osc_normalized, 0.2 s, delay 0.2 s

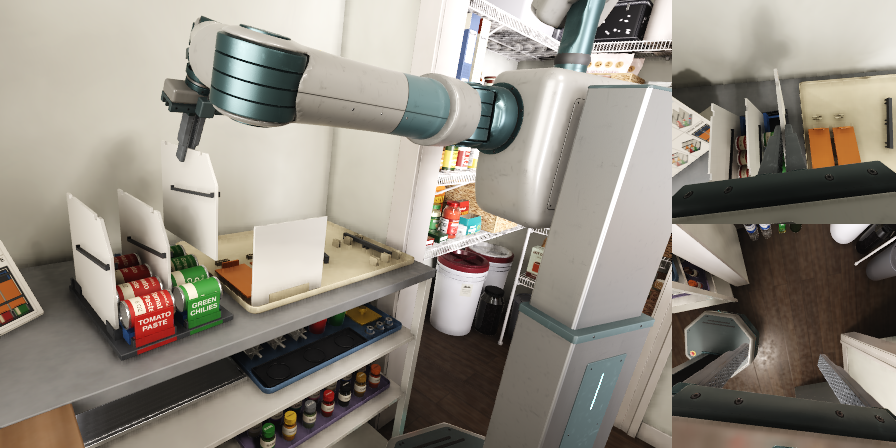R 278 -497 143, 0 0 -100, 0 -100 0, 128. L 392 719 336, 43 19 -88, 40 -92 0, 6. Base. Camera -527 752 467, 87 -40 -29, -39 -92 10

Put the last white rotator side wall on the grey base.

[0.000, 0.000, 0.000, 0.000, 0.000, 0.000, -1.00, 0.003, 0.000, -0.040, 0.000, 0.000, 0.000, 1.00, 0.000, 0.000, 0.000]
